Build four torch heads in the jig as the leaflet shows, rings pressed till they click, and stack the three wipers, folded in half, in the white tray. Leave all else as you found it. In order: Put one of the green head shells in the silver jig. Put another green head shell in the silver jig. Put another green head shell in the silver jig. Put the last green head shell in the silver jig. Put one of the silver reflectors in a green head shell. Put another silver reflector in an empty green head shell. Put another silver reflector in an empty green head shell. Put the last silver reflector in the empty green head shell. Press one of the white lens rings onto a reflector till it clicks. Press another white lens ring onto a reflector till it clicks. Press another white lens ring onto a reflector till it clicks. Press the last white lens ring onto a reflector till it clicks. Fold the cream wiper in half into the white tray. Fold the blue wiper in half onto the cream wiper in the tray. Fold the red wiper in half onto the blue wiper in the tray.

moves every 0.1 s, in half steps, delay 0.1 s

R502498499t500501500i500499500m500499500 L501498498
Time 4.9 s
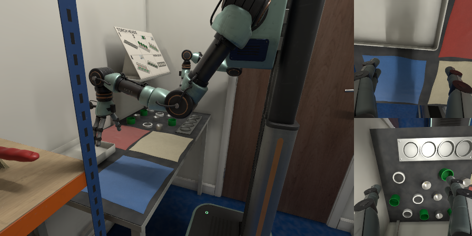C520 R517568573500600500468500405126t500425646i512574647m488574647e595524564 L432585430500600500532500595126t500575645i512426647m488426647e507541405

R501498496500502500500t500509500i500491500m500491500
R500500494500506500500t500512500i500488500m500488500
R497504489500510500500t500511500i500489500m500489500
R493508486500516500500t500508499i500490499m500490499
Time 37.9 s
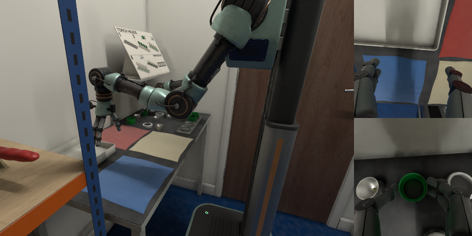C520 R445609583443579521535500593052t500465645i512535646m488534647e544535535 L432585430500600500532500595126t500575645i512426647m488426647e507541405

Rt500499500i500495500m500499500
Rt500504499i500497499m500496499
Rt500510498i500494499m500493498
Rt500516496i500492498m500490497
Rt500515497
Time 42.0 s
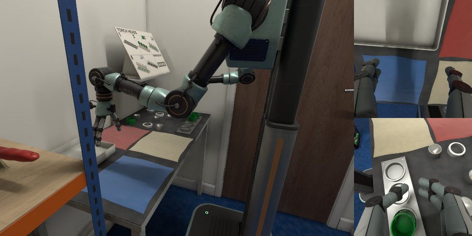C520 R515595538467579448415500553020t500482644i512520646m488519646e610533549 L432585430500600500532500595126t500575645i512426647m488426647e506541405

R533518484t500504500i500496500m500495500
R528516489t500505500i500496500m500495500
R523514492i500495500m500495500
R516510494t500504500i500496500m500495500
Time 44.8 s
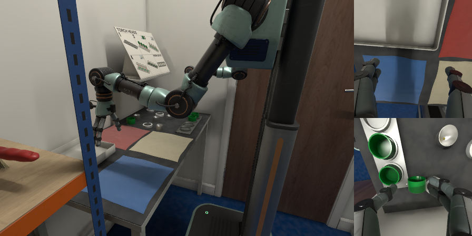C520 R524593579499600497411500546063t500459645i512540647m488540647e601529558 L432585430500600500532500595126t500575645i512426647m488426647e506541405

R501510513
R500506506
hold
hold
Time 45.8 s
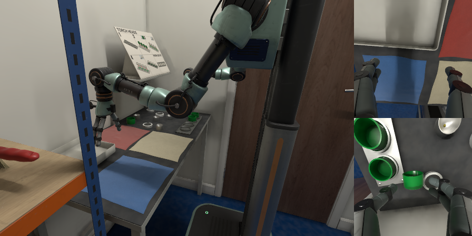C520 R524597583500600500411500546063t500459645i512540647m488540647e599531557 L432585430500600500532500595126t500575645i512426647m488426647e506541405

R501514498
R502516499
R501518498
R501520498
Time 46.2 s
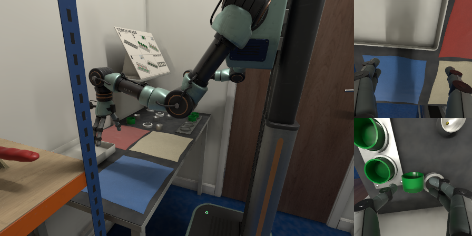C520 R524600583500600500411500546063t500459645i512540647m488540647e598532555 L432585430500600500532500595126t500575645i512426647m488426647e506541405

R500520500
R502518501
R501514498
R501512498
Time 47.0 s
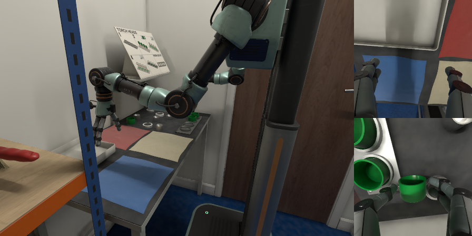C520 R524608583500600500411500546063t500459645i512540647m488540647e596535551 L432585430500600500532500595126t500575645i512426647m488426647e506541405

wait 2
Rt500504500i500496500m500496500
Rt500505500i500495500m500495500
Rt500505500
Rt500505500i500495500m500495500
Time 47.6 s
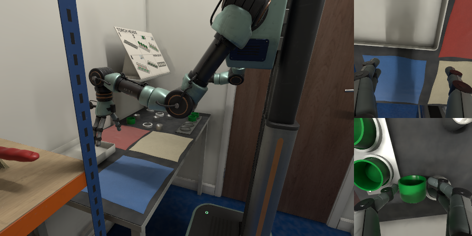C520 R523608583500600500411500546057t500463646i512536647m488537647e595535551 L432585430500600500532500595126t500575645i512426647m488426647e506541405

Rt500505500i500495500m500495500
Rt500505500i500495500m500495500
Rt500500499i500499500m500499500
Rt500504499i500497499m500497499
Rt500509498i500494499m500494499
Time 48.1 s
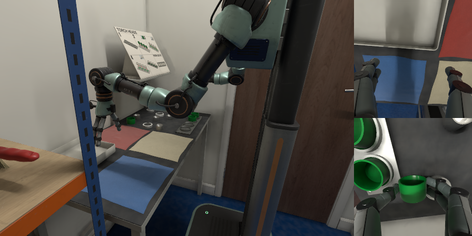C520 R523608583500600500411500546050t500466646i512533647m488533647e595535551 L432585430500600500532500595126t500575645i512426647m488426647e506541405

Rt500513497i500492498m500491498
Rt500512498
Ri500491499
hold
hold
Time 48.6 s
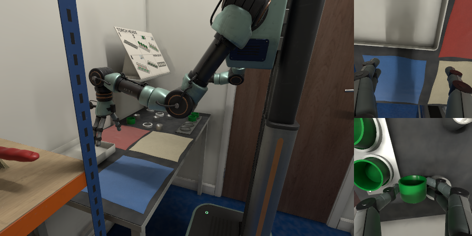C520 R523608583500600500411500546048t500467645i512532646m488533647e595535551 L432585430500600500532500595126t500575645i512426647m488426647e506541405

R501494498
R501488498
R498480499
R496474499
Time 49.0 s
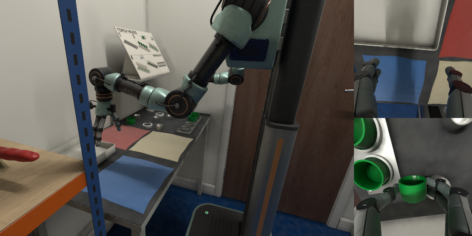C520 R523607583500600500411500546048t500467645i512532647m488533647e596535552 L432585430500600500532500595126t500575645i512426647m488426647e506541405

R495468497498500501500
R494468492495500503500
R490472483490500506500
R486478474483500508500
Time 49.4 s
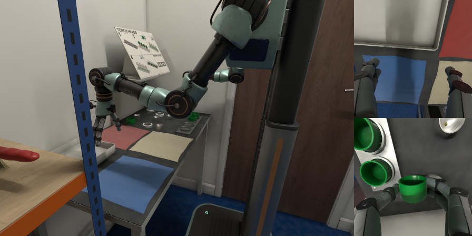C520 R522601582499600498411500546048t500467645i512532647m488533647e596533554 L432585430500600500532500595126t500575645i512426647m488426647e506541405

R483484464478500511500
R480490457474500514500
R479492453471500515500
R479494455471500515500
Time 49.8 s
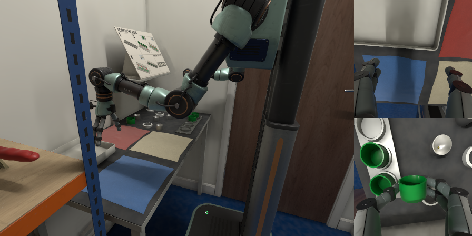C520 R518598575492598482411501546048t500467645i512532647m488533647e597531556 L432585430500600500532500595126t500575645i512426647m488426647e506541405

R479494455471500515500
R479494455471500515500
R481496454471500515500
R481498454473500516500
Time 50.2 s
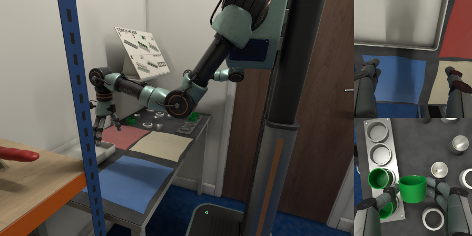C520 R513597565481590462411501545048t500467645i512532647m488533647e596532556 L432585430500600500532500595126t500575645i512426647m488426647e506541405

R481500456473500516500
R481504456471500515500
R481506456471500517500
R483508456471500517500
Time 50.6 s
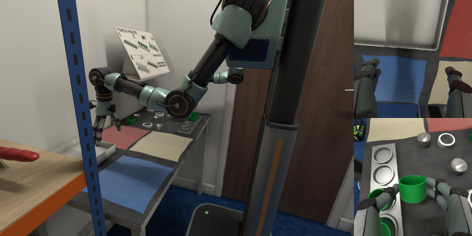C520 R508597555472578444411501545048t500467645i512532647m488533647e595535553 L432585430500600500532500595126t500575645i512426647m488426647e506541405

R482510458471500515500
R482510458472500513500
R482510458474500514500
R484512458474500514500
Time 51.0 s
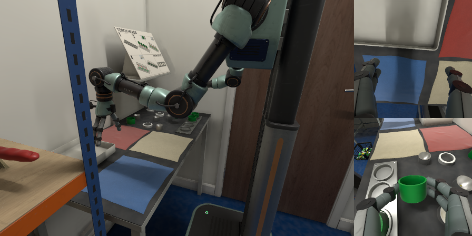C520 R504599545464559428411501545048t500467645i512532647m488533647e590539548 L432585430500600500532500595126t500575645i512426647m488426647e506541405

R486514461474500514500
R487514463476500512500
R489516472483500510500
R493518480488500507500
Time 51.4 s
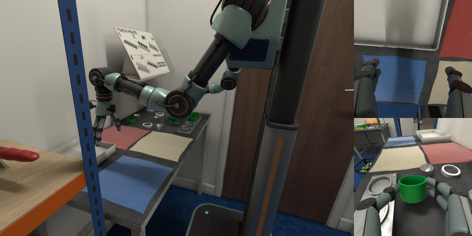C520 R500602537459541418411500545048t500467645i512532647m488533647e582542543 L432585430500600500532500595126t500575645i512426647m488426647e506541405

R497516489
R499516496
R501512498
R501504498
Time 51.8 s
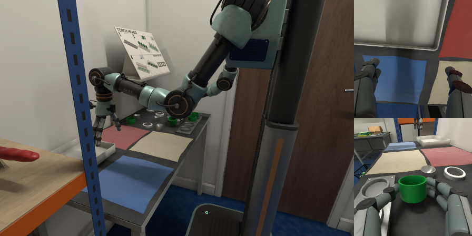C520 R499606534458534416411500545048t500467645i512532647m488533647e576543541 L432585430500600500532500595126t500575645i512426647m488426647e506541405

R502502499
hold
hold
hold
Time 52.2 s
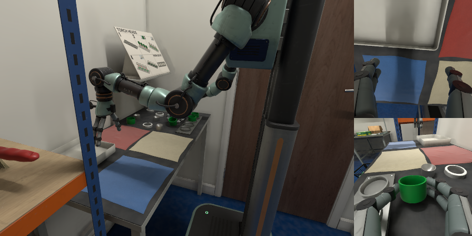C520 R499607534458535416411500545048t500467645i512532647m488533647e575543541 L432585430500600500532500595126t500575645i512426647m488426647e506541405

hold
R502500499498500501500
R502504499
R501506498498500501500
R501506498498500501500
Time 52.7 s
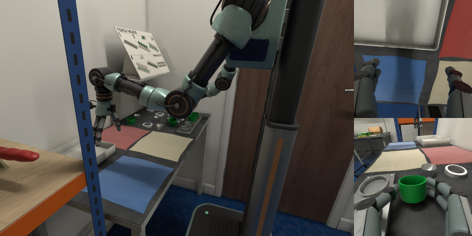C520 R499608534458533416411500545048t500467645i512532647m488533647e574543541 L432585430500600500532500595126t500575645i512426647m488426647e506541405

R501504498498500501500
R502504499498500501500
hold
hold
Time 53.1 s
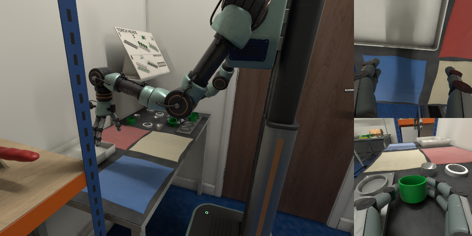C520 R499609534457531415411500545048t500467645i512532647m488533647e571542541 L432585430500600500532500595126t500575645i512426647m488426647e506541405

R501498498
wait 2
Rt500509498i500493498m500494499
Rt500503500i500498500m500498500
Rt500499500i500501500m500501500
Rt500498500i500502500m500502500
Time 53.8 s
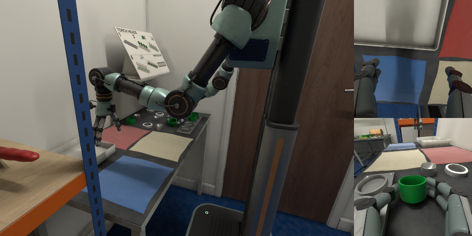C520 R499609534457531415411500545049t500467645i512533647m488533647e570542541 L432585430500600500532500595126t500575645i512426647m488426647e506541405

Rt500497500i500503500m500503500
Rt500496500i500504500m500504500
Rt500490500i500510500m500509500
hold
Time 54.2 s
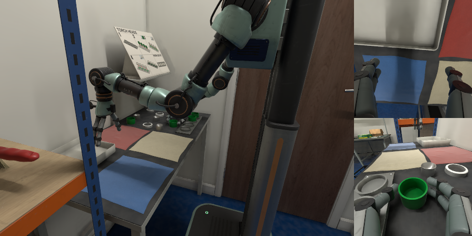C520 R499609534457531415411500545056t500463645i512536647m488536647e570542541 L432585430500600500532500595126t500575645i512426647m488426647e506541405

hold
hold
Ri500501500
Rm500501500
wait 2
R502498499502500499500
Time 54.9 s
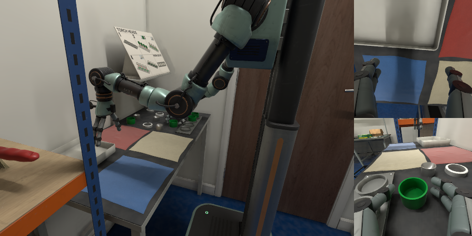C520 R499609534457531415411500545072t500455645i512544647m488544647e570542541 L432585430500600500532500595126t500575645i512426647m488426647e506541405

R502496499507500498500
R502496499512500495500
R501494498517498492500
R500492500522498489500
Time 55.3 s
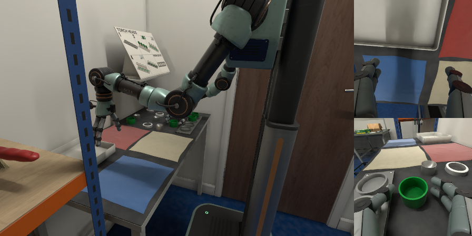C520 R499609534459538417411500545072t500455645i512544647m488544647e574543540 L432585430500600500532500595126t500575645i512426647m488426647e506541405

R500492500524498488500
R502492499526498486500
R502492499528498487500
R501492498528498487500
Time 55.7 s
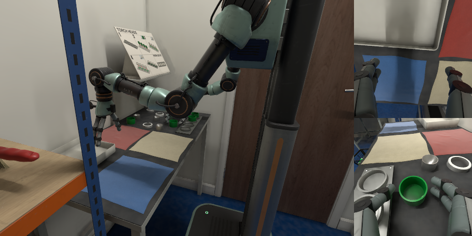C520 R499609534465557426410500543072t500455645i512544647m488544647e582544539 L432585430500600500532500595126t500575645i512426647m488426647e506541405

R501492498528498487500
R501492498528498487500
R501494498528498487500
R499496496526498486500
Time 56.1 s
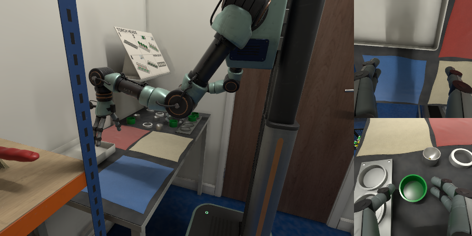C520 R499608535472574439409500542072t500455645i512544647m488544647e586545537 L432585430500600500532500595126t500575645i512426647m488426647e506541405

R500496494528498487500
R499496496528498489500
R499496496528498487500
R499498496528498487500
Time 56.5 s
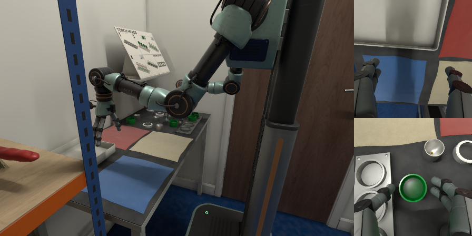C520 R499608534480588456409500541072t500455645i512544647m488544647e585547532 L432585430500600500532500595126t500575645i512426647m488426647e506541405

R500498494528498487500
R500498494528498487500
R499496496528498489500
R499498496530498487500
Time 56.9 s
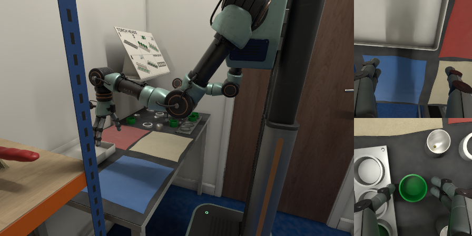C520 R499608534490596476408500540072t500455645i512544647m488544647e581550523 L432585430500600500532500595126t500575645i512426647m488426647e506541405

R499498496528500487500
R499498496523500490500
R499498496521498491500
R501498496514498493500
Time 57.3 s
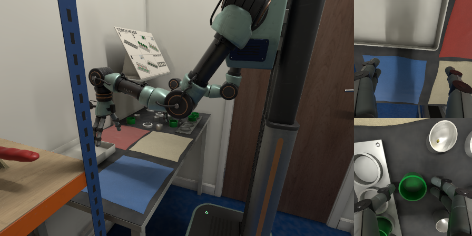C520 R499608534498600494408500539072t500455645i512544647m488544647e576551512 L432585430500600500532500595126t500575645i512426647m488426647e506541405

R501498498507500496500
R502498501504500499500
hold
hold
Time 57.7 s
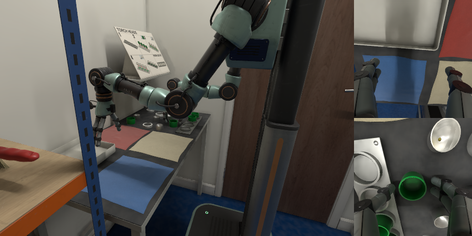C520 R499608534500600500408500539072t500455645i512544647m488544647e574551508 L432585430500600500532500595126t500575645i512426647m488426647e506541405

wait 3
R500500500
hold
hold
R502500499
hold
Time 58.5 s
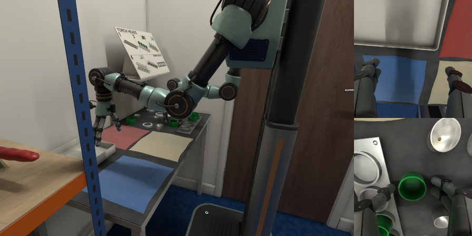C520 R498608534500600500408500539072t500455645i512544647m488544647e574551508 L432585430500600500532500595126t500575645i512426647m488426647e506541405

Rt500504500i500496500m500496500
Rt500505500i500495500m500495500
Rt500505500
Rt500505500i500495500m500495500
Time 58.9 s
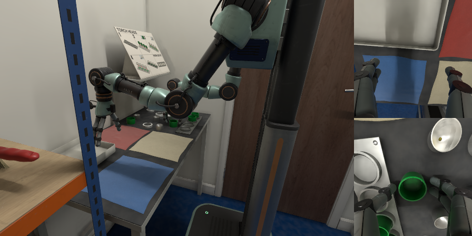C520 R499608534500600500408500539065t500458645i512541647m488540647e574551508 L432585430500600500532500595126t500575645i512426647m488426647e506541405

Rt500505500i500495500m500495500
Rt500505500i500495500m500495500
Rt500505500i500495500m500495500
Rt500505500i500495500m500495500
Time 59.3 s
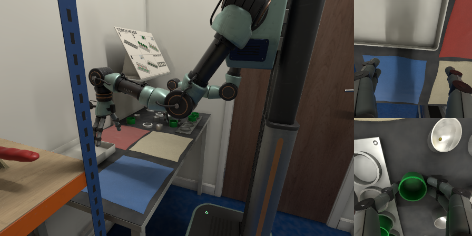C520 R499608534500600500408500539055t500464645i512536647m488535647e574551508 L432585430500600500532500595126t500575645i512426647m488426647e506541405

Rt500505500i500495500m500495500
Rt500505500i500495500m500495500
Rt500499500i500495500m500499500
Rt500503499i500498499m500498499
Rt500508499i500495499m500494499
Rt500513497i500493498m500492498
Rt500513497i500492498m500492498
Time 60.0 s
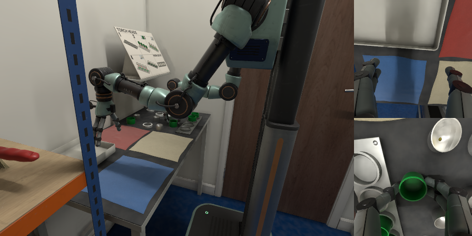C520 R498608534500600500408500539048t500466646i512531647m488532647e574551508 L432585430500600500532500595126t500575645i512426647m488426647e506541405

Ri500491498m500490498
R502494501
R502488501
R502480499
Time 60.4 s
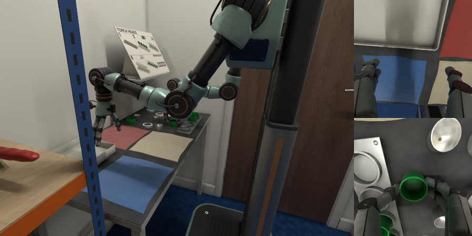C520 R499608534500600500408500539046t500468645i512531646m488532646e574551508 L432585430500600500532500595126t500575645i512426647m488426647e506541405

R502474499
R511470499
R521470499
R537474500500498500500
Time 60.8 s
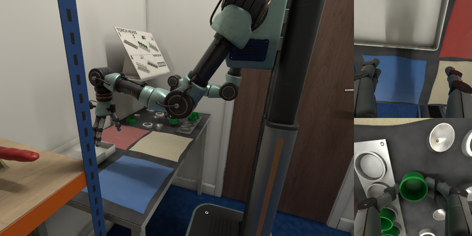C520 R500602534500600500408500539046t500468645i512531646m488532646e575551508 L432585430500600500532500595126t500575645i512426647m488426647e506541405

R551480497
R565486497500496500500
R571492496
R568500495
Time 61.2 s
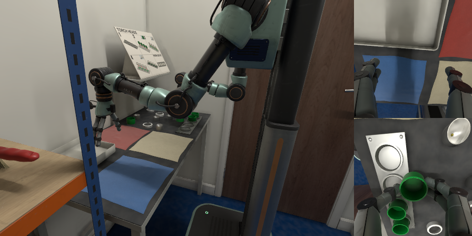C520 R512598533500600500407500537046t500468645i512531646m488532646e585552509 L432585430500600500532500595126t500575645i512426647m488426647e506541405

R555504496501498498500
R540506496
R526506497
R515506498
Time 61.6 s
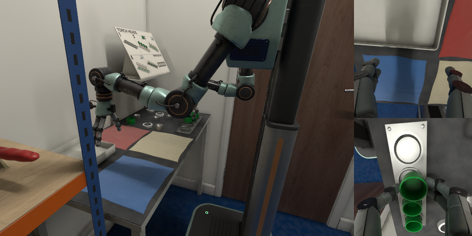C520 R522600533500600501407500536046t500468645i512531646m488532646e597550510 L432585430500600500532500595126t500575645i512426647m488426647e506541405

R509504498
hold
R502498499
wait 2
R502500499
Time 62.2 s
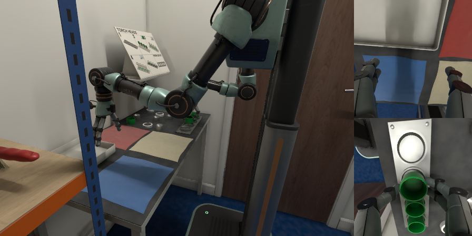C520 R524600532501600501407500536046t500468645i512531646m488532646e600550510 L432585430500600500532500595126t500575645i512426647m488426647e506541405

R502502499
R502506501
R500510500
R500512500
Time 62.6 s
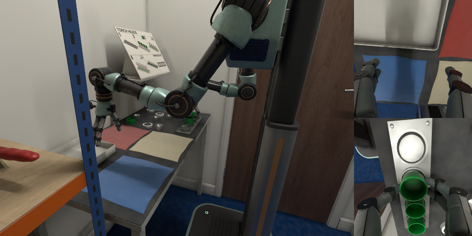C520 R524602532501600500407500536046t500468645i512531646m488532646e600550510 L432585430500600500532500595126t500575645i512426647m488426647e506541405

R502514499
R502512499
R502510499
R502508499
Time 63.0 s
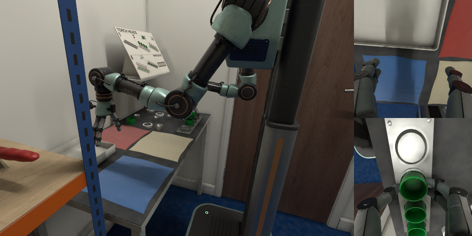C520 R524605532501600501407500536046t500468645i512531646m488532646e600550510 L432585430500600500532500595126t500575645i512426647m488426647e506541405

R502504499
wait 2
Rt500506499i500495499m500495499
Rt500501500i500499500m500499500
Rt500498500i500502500m500502500
Rt500497500i500503500m500503500
Rt500497500i500504500m500504500
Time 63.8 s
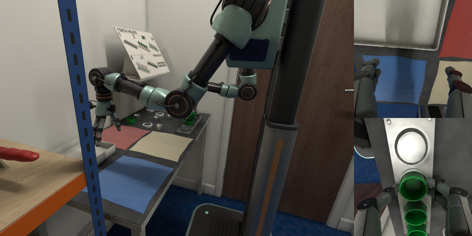C520 R524606532501600500407500536049t500466646i512532647m488533647e600550509 L432585430500600500532500595126t500575645i512426647m488426647e506541405

Rt500492500i500508500m500508500
Rt500490500i500510500m500510500
Ri500509500m500508500
hold
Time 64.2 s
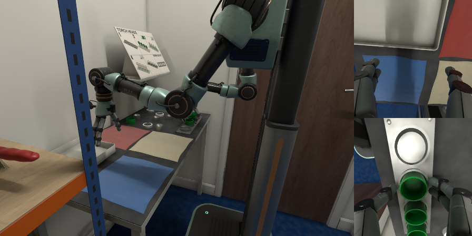C520 R524606532501600500407500536065t500458646i512540647m488541647e600550509 L432585430500600500532500595126t500575645i512426647m488426647e506541405

hold
hold
hold
R500494500498500501500
R500488500
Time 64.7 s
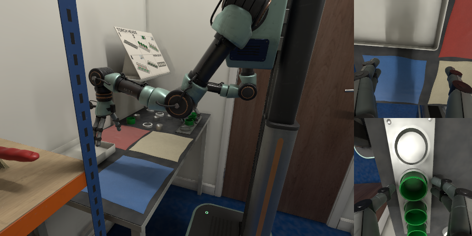C520 R524606532500600500407500536071t500455645i512544647m488544647e600550509 L432585430500600500532500595126t500575645i512426647m488426647e506541405

R500476500498500501500
R500468500498502501500
R494466500495506503500
R485468500493512504500
